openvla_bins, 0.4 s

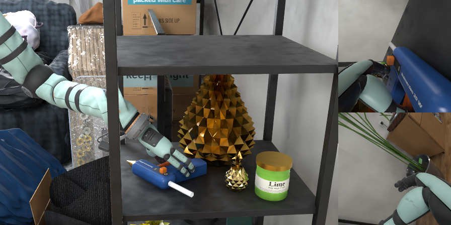R -387 45 493, 89 -21 40, 43 67 -60, 81, tips 13 -10 103, 18 89 104, 3 90 105. L 14 126 948, 47 64 61, -68 -18 71, 69, tips 13 0 104, 17 -80 105, 3 -83 105. Camera 1125, 1 -94 -33

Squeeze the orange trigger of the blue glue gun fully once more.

128 128 128 128 128 128 255 128 128 128 128 128 128 128 128 128 128 128 128 128 128 128 127 130 97 121 127 145 128 129 134 128
